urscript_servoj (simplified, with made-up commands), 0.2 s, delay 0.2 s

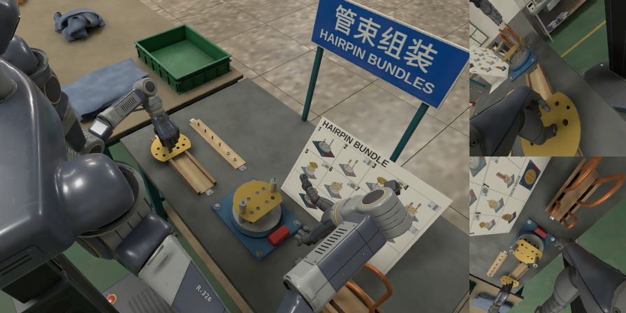R joints 72 73 -73 75 105 -102 99, 452 -311 303, -1 95 -30, -7 -30 -95, 96, tips 15 -36 106, 21 130 107, 4 131 108, -12 131 104, -30 124 85. L joints 49 21 -29 73 44 -103 -107, 397 282 35, 0 1 -100, -1 100 1, 15, tips 16 -26 124, 16 -69 125, 6 -44 74, -10 -40 66, -22 -39 59. Torso joints 735. Base. Camera 71 -527 942, 42 50 -76, 77 -63 1
right: servoj([1.2489, 1.2677, -1.2747, 1.3160, 1.8288, -1.7869, 1.7198])
right: rq_move(0)
right: set_thumb([0.015, -0.036, 0.106])
right: set_index([0.021, 0.130, 0.107])
right: set_middle([0.004, 0.131, 0.108])
right: set_ring([-0.012, 0.131, 0.104])
right: set_little([-0.030, 0.124, 0.085])
left: servoj([0.8635, 0.3621, -0.5008, 1.2655, 0.7761, -1.8060, -1.8751])
left: rq_move(215)
left: set_thumb([0.016, -0.026, 0.124])
left: set_index([0.016, -0.069, 0.125])
left: set_middle([0.006, -0.044, 0.074])
left: set_ring([-0.010, -0.040, 0.066])
left: set_little([-0.022, -0.039, 0.059])
set_torso([0.735])
set_base([0.000, 0.000, 0.0000])

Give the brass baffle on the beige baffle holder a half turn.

right: servoj([1.2454, 1.2685, -1.2747, 1.3116, 1.8288, -1.7867, 1.7193])
right: set_index([0.021, 0.129, 0.107])
right: set_middle([0.004, 0.130, 0.109])
right: set_ring([-0.012, 0.131, 0.105])
right: set_little([-0.030, 0.125, 0.084])
left: servoj([0.8657, 0.2929, -0.4327, 1.3305, 0.7630, -1.6680, -1.6598])
left: rq_move(202)
left: set_thumb([0.015, -0.022, 0.125])
left: set_index([0.015, -0.070, 0.125])
left: set_ring([-0.010, -0.041, 0.066])
left: set_little([-0.021, -0.039, 0.059])
set_base([0.000, 0.000, -0.0001])
